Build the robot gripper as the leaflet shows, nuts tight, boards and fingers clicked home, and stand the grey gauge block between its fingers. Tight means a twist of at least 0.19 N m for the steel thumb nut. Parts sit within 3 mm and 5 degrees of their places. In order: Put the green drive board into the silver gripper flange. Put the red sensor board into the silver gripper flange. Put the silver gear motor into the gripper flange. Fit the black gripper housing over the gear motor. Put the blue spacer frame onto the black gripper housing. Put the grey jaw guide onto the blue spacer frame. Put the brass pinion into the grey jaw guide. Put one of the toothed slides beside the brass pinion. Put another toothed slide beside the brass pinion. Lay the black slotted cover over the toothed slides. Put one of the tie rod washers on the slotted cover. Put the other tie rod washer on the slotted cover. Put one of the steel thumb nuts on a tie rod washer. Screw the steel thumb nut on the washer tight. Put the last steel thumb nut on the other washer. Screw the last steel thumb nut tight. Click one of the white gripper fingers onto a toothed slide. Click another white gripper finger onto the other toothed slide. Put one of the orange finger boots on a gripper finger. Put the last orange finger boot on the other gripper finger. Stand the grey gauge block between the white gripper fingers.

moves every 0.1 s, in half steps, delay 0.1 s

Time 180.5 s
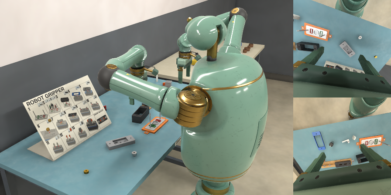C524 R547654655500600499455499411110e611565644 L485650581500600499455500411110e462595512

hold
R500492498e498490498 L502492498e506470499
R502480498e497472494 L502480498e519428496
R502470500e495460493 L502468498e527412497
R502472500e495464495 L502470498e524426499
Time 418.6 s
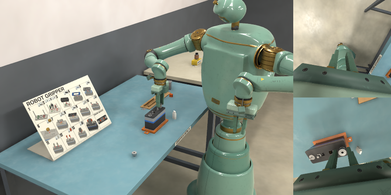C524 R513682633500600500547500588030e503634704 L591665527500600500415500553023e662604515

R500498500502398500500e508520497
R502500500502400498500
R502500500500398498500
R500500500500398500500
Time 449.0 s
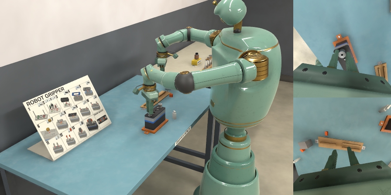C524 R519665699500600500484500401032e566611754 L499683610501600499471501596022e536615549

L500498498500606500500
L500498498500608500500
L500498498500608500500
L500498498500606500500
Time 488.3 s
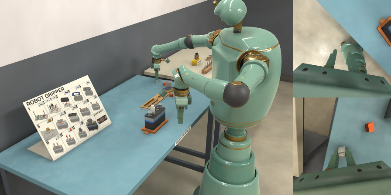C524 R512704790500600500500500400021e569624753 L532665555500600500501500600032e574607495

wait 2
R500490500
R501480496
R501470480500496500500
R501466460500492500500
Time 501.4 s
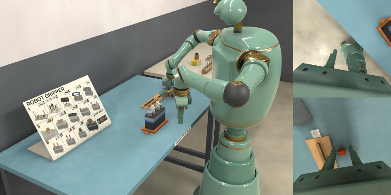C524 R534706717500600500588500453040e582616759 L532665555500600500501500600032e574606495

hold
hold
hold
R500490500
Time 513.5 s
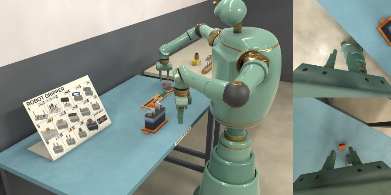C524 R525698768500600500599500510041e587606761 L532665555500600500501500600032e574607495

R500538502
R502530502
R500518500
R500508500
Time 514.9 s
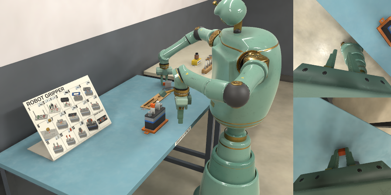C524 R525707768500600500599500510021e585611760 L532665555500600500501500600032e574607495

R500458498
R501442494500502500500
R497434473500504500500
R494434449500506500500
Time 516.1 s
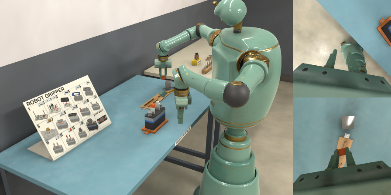C524 R521681731500600501600500493021e585607761 L532665555500600500501500600032e574607495

R489480398500512500500e448548481
R489480398500514500500e437548472
R489480398500514500500
R489482398498514500500
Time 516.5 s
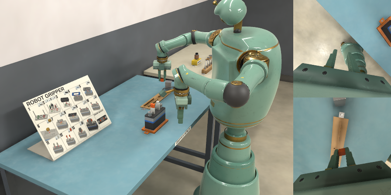C524 R519676709500600501599500484021e574618756 L532665555500600500501500600032e574606496

R489482400500514500500
R489482398500512500500
R489482396500512500500
R489482396498514500500
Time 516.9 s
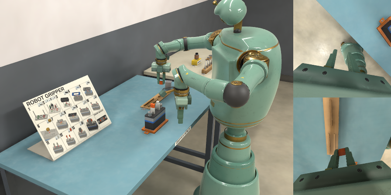C524 R516672687500600501597500474021e557626746 L532665555500600500501500600032e574606496

R491482398498514502500
R491484400500514502500
R489484398500514500500
R489484398498512500500
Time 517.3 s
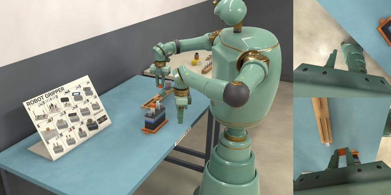C524 R514668664500600501593500464021e541626730 L532665555500600500501500600032e574606496

R489486400498512502500e450494415
R490488402498514502500e459496412
R491490410498512502500e468494419
R491492424498510502500e477494430
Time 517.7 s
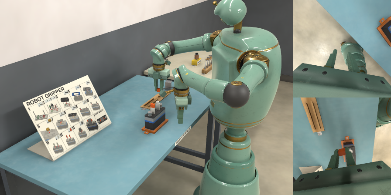C524 R512665642500600501589500455021e529624711 L532665555500600500501500600032e574606496

R494498439498508500500
R496500453498506500500
R498502469
R498504484500502502500
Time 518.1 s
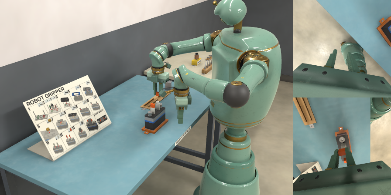C524 R510665628501600500587500450021e525622698 L532665555500600500501500600032e574607495

R501504494
hold
hold
hold
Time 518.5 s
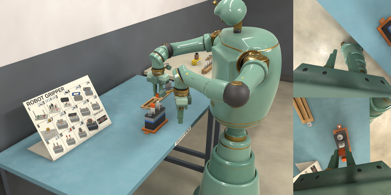C524 R510665626500600500586500449021e525623696 L532665555500600500501500600032e574607495

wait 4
R500506502500500498500
R500514502
R500522502498498498500
R500526502
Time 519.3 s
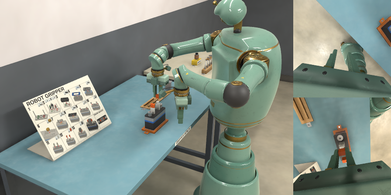C524 R510667626501600500586499449021e525624696 L532665555500600500501500600032e574607495

R502520500
R502512500
R502506500
R500506500
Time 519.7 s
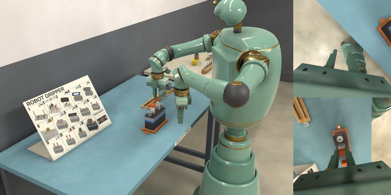C524 R510671626502600500586498450021e526627696 L532665555500600500501500600032e574607495

R500506500
R500508500
R500512500
R502518500
R502522500
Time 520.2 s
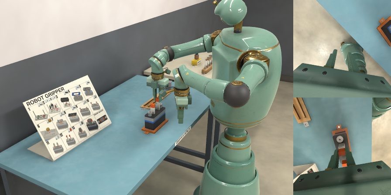C524 R510672626501600500586499450021e526628696 L532665555500600500501500600032e574606495

R500522500e506522499
Re504512499
hold
hold
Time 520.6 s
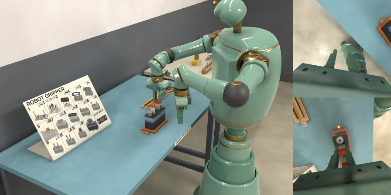C524 R510675626501600500586499450021e527631696 L532665555500600500501500600032e574607495

hold
R500500500500500500500
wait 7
R500500500500500500511
hold
hold
hold
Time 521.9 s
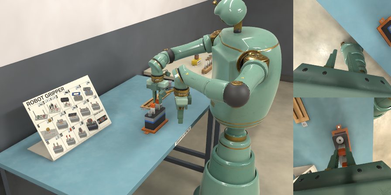C524 R510675626501600500586499450022e527631696 L532665555500600500501500600032e574606495

hold
hold
hold
R502498500
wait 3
R502492500
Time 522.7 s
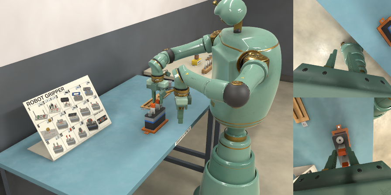C524 R510675626501600500586499450032e527631696 L532665555500600500501500600032e574606495

R502480502
R503464506
R506454519
R510464552500498500500
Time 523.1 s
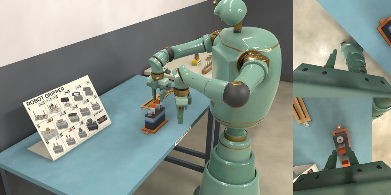C524 R510671627501600500586499450032e526627697 L532665555500600500501500600032e574606495

R516482583500494498504
R520496597500494498500e531504589
R521504602500494498504e541512592
R519510601500494498500e549510593
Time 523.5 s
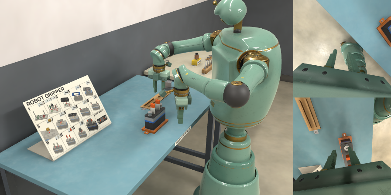C524 R513666642501600499588499452036e529624712 L532665555500600500501500600032e574606495

R519512603502494500505e555506590
R521512603502494500500e564506587
R521514602500494498504
R519516601500494498500
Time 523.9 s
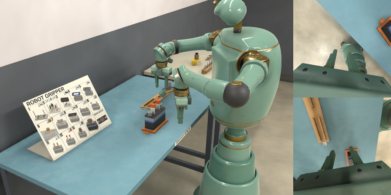C524 R517668664500600499590499456045e542626732 L532665555500600500501500600032e574606495

R519518603502494498504
R519518601502494500500
R521518602500494500504
R521518602500494500500
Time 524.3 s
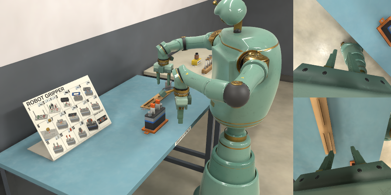C524 R520672686501600500592499461053e559624748 L532665555500600500501500600032e574606495

R519518601502494500503
R519518601502494500500
R519520601500494500500
R520520599500494500500
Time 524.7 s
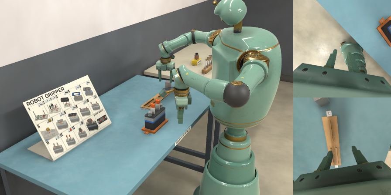C524 R525676708501600500594499465060e577614758 L532665555500600500501500600032e574606495

R519520601502492500500
R518522599
R518522597500494500500
R517522587500494500500
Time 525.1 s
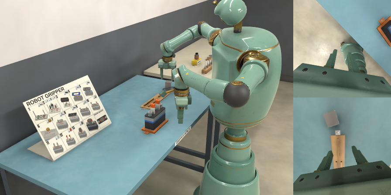C524 R528681730501600500595500469060e589602761 L532665555500600500501500600032e574606495

R515520574500496502500
R513518560500496500500
R510516546502496500500
R506514529
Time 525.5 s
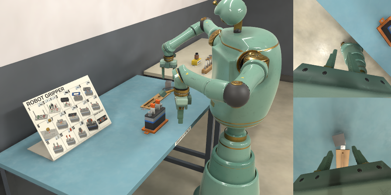C524 R531686747500600499596499473060e594597761 L532665555500600500501500600032e574606495

R504510515
R501504506
hold
hold
